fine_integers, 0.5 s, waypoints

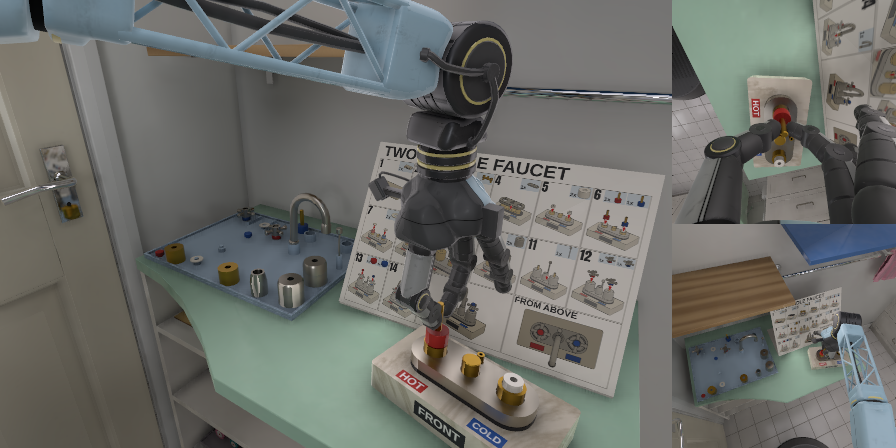R 663 -234 951, 8 -2 -100, 98 -19 8, 5, tips 0 -16 175, 30 100 175, 0 12 178, -30 99 175. Camera 249 -393 1250, 72 56 -40, 61 -79 -1
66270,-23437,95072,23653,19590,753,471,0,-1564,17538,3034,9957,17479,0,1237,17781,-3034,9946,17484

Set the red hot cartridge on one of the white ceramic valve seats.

66281,-23442,94956,23657,19592,746,1479,0,-2213,17559,3034,10295,17286,0,1879,17811,-3034,10286,17290
